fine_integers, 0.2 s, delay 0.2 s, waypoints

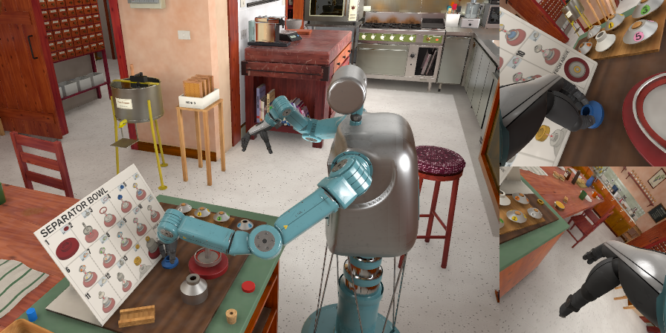R 487 -220 1011, 0 0 -100, 100 0 0, 96, tips 15 -12 123, 21 106 124, 4 106 125. L 632 347 843, 0 0 -100, -76 65 0, 24, tips 15 -27 125, 21 -65 125, 4 -66 125. Base. Camera 54 1303 1697, 26 -86 -44, -96 -29 -1
48653,-21952,101063,-22209,-22217,6,9600,1504,-1200,12308,2122,10562,12426,405,10632,12533,63238,34734,84251,13143,-28514,-27,2371,1520,-2722,12454,2064,-6545,12534,392,-6641,12512,0,0,0

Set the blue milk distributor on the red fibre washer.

48640,-21949,101082,-22210,-22219,2,9600,1500,-1198,12308,2123,10560,12426,403,10630,12534,60469,34207,95429,9234,-30055,-16,798,1633,-3871,12140,2092,-5726,12352,392,-6241,12412,-1,55,2
